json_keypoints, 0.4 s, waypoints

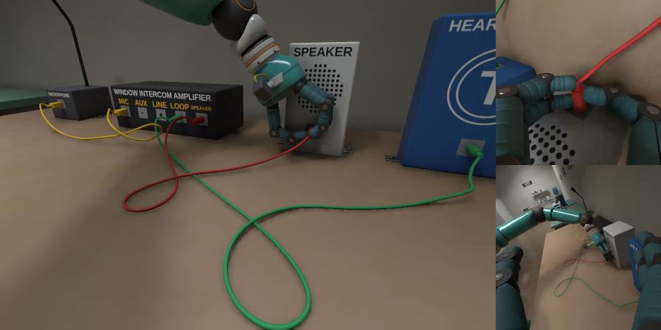R 482 -215 343, 19 98 -7, 94 -20 -29, 126, tips 0 -75 146, 12 74 147, -12 74 147. L 606 89 39, 10 -58 -81, 11 81 -57, 6, tips 0 13 129, 12 -10 130, -12 -11 131. Base. Head 23 24. Camera 187 36 168, 84 35 -41, 39 -92 0
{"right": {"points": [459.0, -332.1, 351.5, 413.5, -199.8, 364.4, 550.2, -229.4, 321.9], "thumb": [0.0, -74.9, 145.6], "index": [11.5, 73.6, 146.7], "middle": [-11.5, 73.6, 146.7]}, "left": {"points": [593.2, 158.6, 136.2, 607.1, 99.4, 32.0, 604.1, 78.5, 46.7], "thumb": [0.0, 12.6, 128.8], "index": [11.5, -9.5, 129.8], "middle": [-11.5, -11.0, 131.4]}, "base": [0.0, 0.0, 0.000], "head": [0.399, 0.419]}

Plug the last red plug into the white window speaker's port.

{"right": {"points": [459.0, -332.2, 351.5, 413.5, -199.9, 364.4, 550.1, -229.4, 322.0]}, "left": {"points": [593.3, 158.6, 136.4, 607.3, 101.4, 30.7, 603.8, 76.5, 48.2], "thumb": [0.0, 18.7, 127.8], "index": [11.5, -19.5, 129.8], "middle": [-11.5, -18.9, 129.4]}}
